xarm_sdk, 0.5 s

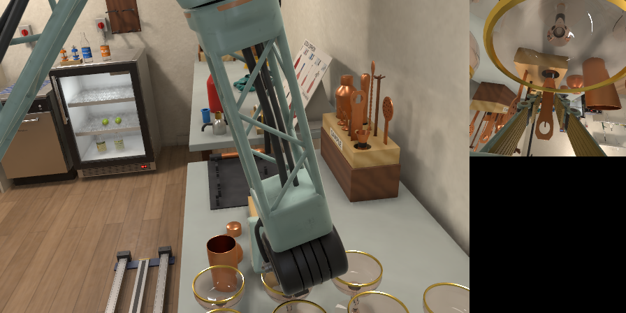R 661 -110 104, 57 65 -50, -75 67 1, 38. Camera 123 -583 613, 62 66 -43, 69 -71 -8
arm.set_servo_cartesian([661.4, -109.8, 103.5, 179.1, 59.9, -132.5])
arm.set_gripper_position(183)

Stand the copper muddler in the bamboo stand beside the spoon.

arm.set_servo_cartesian([627.4, -130.0, 171.6, 185.4, 58.7, -123.3])
